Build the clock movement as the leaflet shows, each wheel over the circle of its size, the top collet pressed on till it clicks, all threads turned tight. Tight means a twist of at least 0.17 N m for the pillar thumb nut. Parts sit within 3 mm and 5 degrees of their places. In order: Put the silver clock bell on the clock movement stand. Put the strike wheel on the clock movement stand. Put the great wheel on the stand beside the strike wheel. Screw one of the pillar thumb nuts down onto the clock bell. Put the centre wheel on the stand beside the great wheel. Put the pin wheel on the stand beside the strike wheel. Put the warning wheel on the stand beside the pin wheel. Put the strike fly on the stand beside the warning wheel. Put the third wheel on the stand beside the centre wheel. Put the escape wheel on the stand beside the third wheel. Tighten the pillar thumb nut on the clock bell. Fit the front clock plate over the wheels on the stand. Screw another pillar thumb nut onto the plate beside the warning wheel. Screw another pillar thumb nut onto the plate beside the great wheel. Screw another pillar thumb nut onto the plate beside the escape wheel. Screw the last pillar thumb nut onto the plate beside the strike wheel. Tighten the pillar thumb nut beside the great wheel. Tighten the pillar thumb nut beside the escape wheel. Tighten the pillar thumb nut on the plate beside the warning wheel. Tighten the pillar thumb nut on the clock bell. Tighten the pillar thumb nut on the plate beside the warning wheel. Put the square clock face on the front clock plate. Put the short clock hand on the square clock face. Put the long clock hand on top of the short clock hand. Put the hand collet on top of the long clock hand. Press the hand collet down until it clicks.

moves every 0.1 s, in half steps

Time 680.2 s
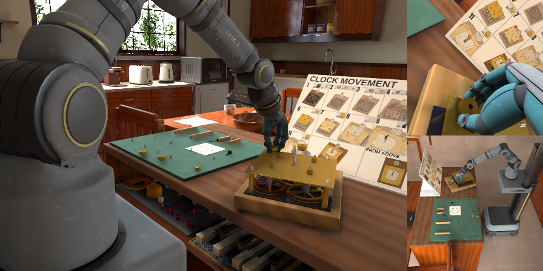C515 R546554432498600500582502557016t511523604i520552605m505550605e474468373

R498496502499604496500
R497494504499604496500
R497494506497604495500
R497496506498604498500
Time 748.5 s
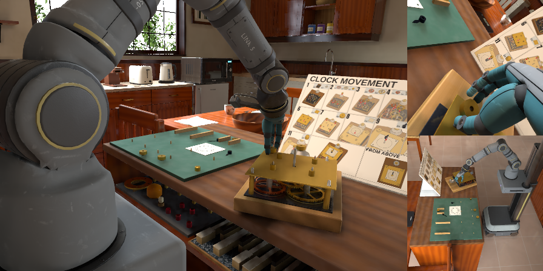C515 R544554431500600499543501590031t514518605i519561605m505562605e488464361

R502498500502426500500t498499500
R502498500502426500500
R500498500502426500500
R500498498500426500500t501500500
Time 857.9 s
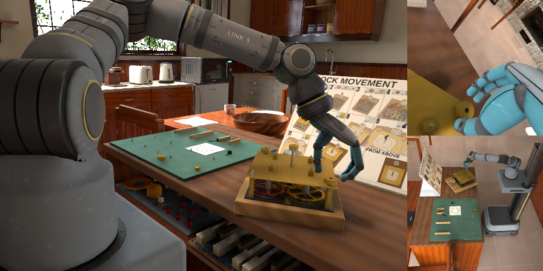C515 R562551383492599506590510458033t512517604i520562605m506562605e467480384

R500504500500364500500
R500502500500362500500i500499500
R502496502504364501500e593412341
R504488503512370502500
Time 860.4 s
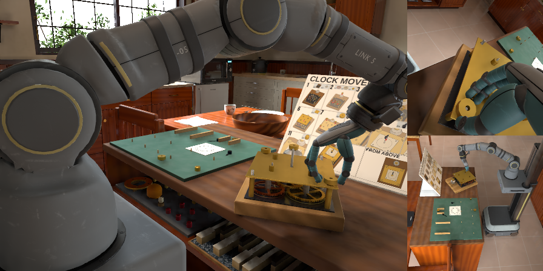C515 R562554383503599486416510554026t513519604i520557605m505558604e513486353

R502504498498508500500t500499500i500494500m500497501
R502504498500526500500i500495500m500497501
R504504499500548500500i500494500m500497501e489472494
R504504499500576500500i500499500m500497501
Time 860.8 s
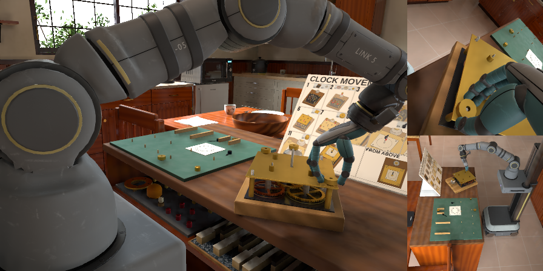C515 R562554383500599485425510565023t512518604i520552606m505556605e512485352

R506504499498596500500t501505499i500498499m500499500
R508504499498610500500t501512498i499495498m499497499
R510506499498616500500t502518496i499493497m499493497
R508506499500616500500i499493498
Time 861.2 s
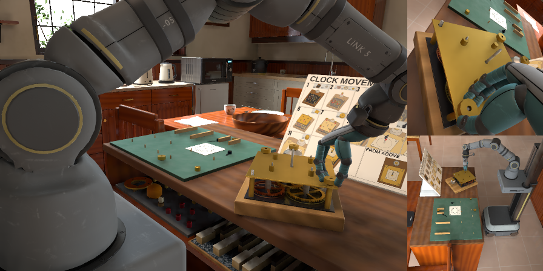C515 R562554383492599487471511595018t512521604i520551605m505552603e508475350

R506502499500616500500t502516496i499491497m500496499
R504502499500616500500m500497499
R504502499500614500500i498491497
R503502496500604500500e445456506
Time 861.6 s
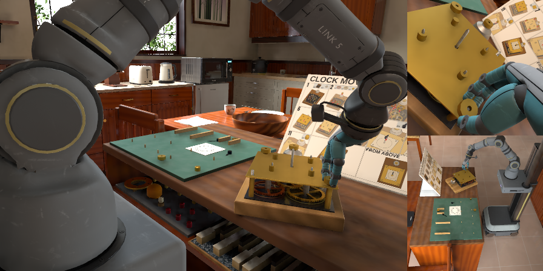C515 R562554383486599493531511594017t511521604i520550605m505552603e499465348

R503502496500590500500
R502502498500562500500
hold
hold
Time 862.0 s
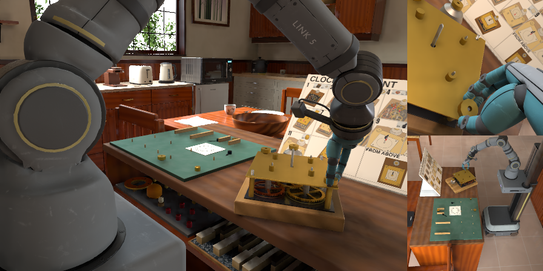C515 R562554383485599498560510580017t510521604i520550605m505552603e493461349

Rt505516496
hold
hold
R500502500500508500500t506524492i498487495m499493497
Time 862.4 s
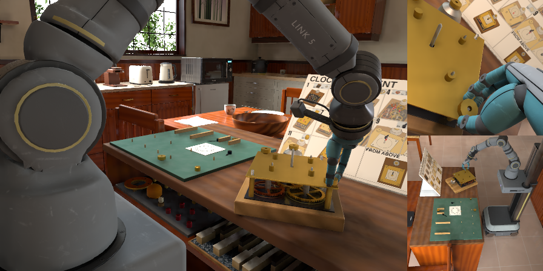C515 R563554383485599498560510579017t511521604i520550605m505552603e493461349

R500502500500516500500t507531487i497484493m499489495
R500502500500524500500t507531487i497483493
R500502500500530500500t507532486i496482492m500488495
R500502500500534500500
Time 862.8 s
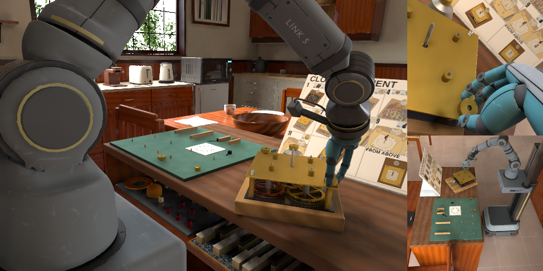C515 R563554382485599500569510571014t511523604i525547604m505551603e492460350

R500502500500536500500
R502502500500536500500
R502502500500536500500
R502502500500536500500
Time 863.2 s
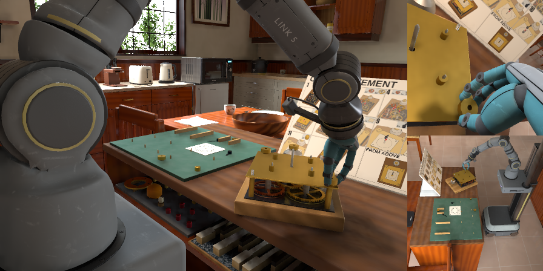C515 R563554382486599503581510557013t510523604i525546604m506551604e489459351

R500502500500536500500t509532486i491485493m498487494
R500502500502538500500
R500502500502536500500
R502502500500536500500
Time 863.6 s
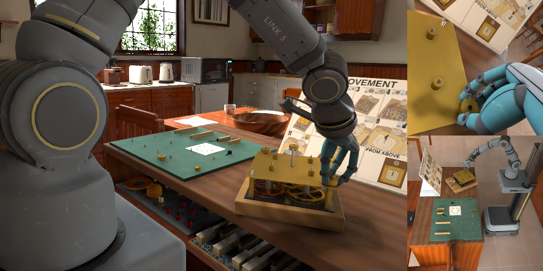C515 R563554382486599506591510541013t512523604i525546604m504550603e486458353

R502502500500536502500i491484492
R502502500500536502500
R500502500500538500500
R500502500500538500500
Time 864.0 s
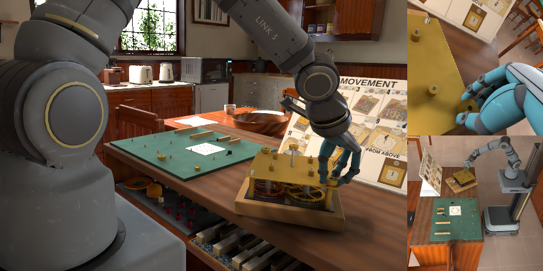C515 R563554382487599508597511523014t514523604i522548605m503550603e483459357

R500502500500536500500
R500502500500536500500
R500502500500536500500
R500502500500536500500
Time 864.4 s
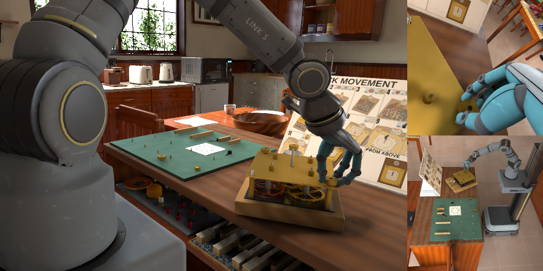C515 R563554382489599510599511505014t514523604i522548605m503550603e478461363

R500502500500536500500
R500502500500536500500
R500502500500536500500
R500502500500538500500
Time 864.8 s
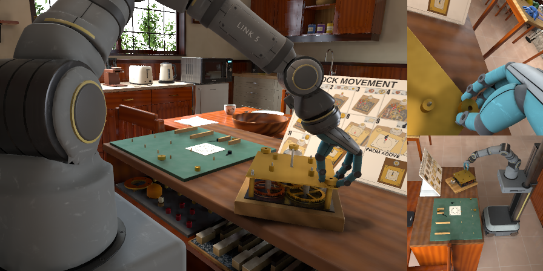C515 R563554382491599512598511486014t514523604i522548605m503550603e474465371

R500502500502538500500
R500502500502538500500t504532486i494481490
R500502500500536500500
R500502500500536500500e476546543
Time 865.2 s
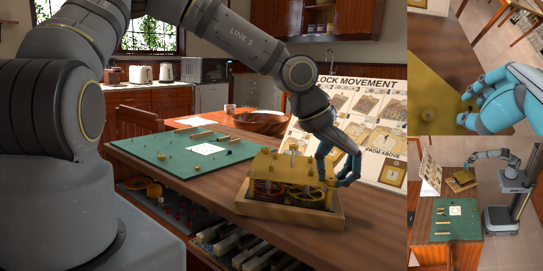C515 R563554382494599514594511467014t513523604i522548605m503550603e470471377

R500502500500536500500
R498502500500536500500
R500502500500536500500
R498502500500536500500
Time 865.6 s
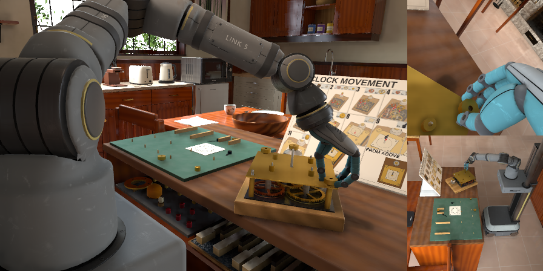C515 R563554382496599514586510450014t513523604i522548605m503550604e467478383

R500502500502536500500
R500502500502536500500
R500502500502536500500
R500502500500536500500
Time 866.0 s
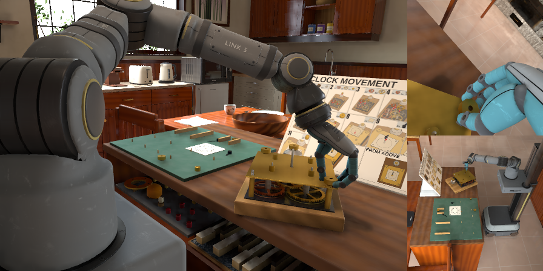C515 R563554382499599515575510435014t513523604i522548605m503551604e466483386

R498502500500536500500
R498502500500534500500t504531486i494480490
R500502500502528500500
R500502500502520500500
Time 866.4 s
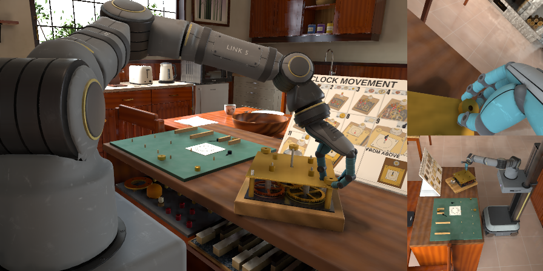C515 R562554382502599514564510423014t512524604i522548605m503551604e466488388

hold
Ri494479489m501486493
hold
hold
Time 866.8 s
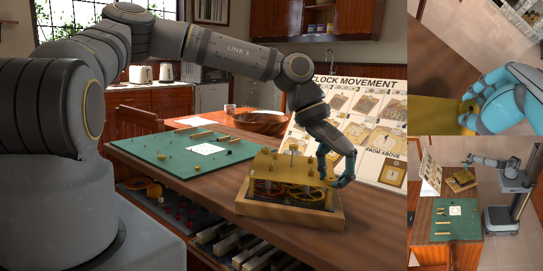C515 R563554382502599515561510422014t511523604i521549605m503551604e467489388

R500500500500500500500
Ri496480490
hold
hold
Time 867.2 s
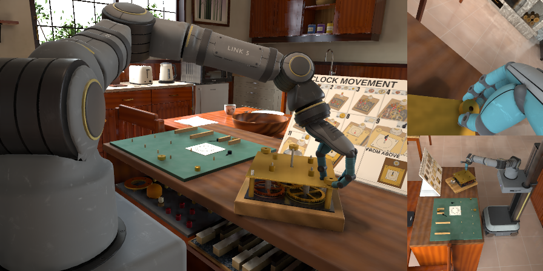C515 R563554382502599514562510422014t511523604i520549605m503551604e467489389

Rt503520494i497488495m501490496
Rt501503499i500498499m500498499
Rt500499500i501500500m500501500
Rt500499500i500501500m500501500
Rt500498500i499501500m500502500
Rt500498500i499502500m500502500
